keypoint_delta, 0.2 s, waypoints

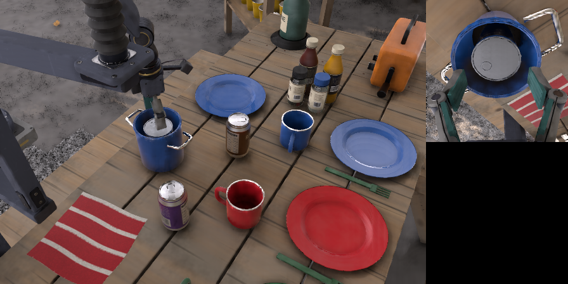R -157 625 732, 0 100 0, 42 0 -91, 78. Camera 1531, -1 70 71, 100 2 0

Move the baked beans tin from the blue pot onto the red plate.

R503535502499500500500500500
